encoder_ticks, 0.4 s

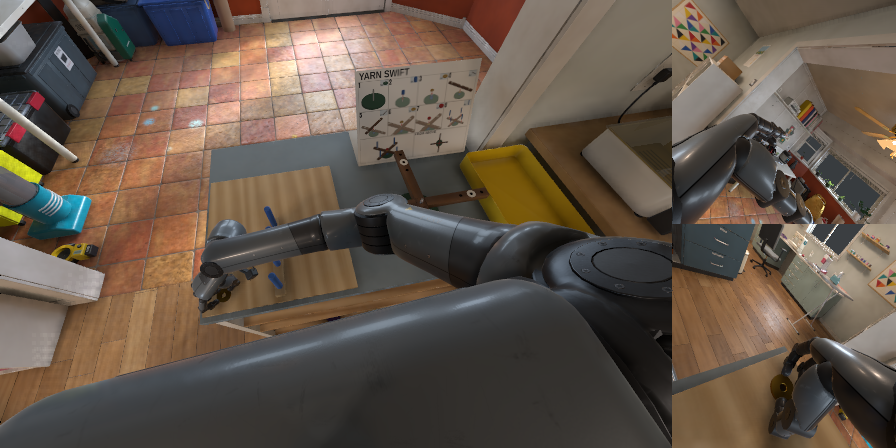R joints 52 -3 -84 69 77 -47 -45, 330 257 7, -1 1 -100, -46 89 1, 18, tips 17 22 107, 26 69 109, 6 44 72, -13 40 64. L joints -14 61 69 133 -138 64 -71, 437 460 693, 99 -13 1, -13 -96 -24, 96, tips 17 13 122, 29 -106 123, 6 -107 125, -18 -107 121. Torso joints 761. Base. Head -13 62. Camera 113 -15 697, 46 -11 -88, -23 -97 0
2635,2011,1096,2832,2923,1514,1536,18,17,22,107,26,69,109,6,44,72,-13,40,64,1886,2742,2831,3565,478,2777,1242,96,17,13,122,29,-106,123,6,-107,125,-18,-107,121,761,0,0,2048,1895,2749

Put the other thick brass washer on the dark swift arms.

2637,2013,1098,2838,2922,1512,1540,3,17,25,107,25,63,108,6,44,68,-13,40,60,1886,2742,2831,3564,478,2777,1242,96,17,13,122,29,-106,124,6,-107,125,-18,-107,121,761,0,0,2048,1896,2748
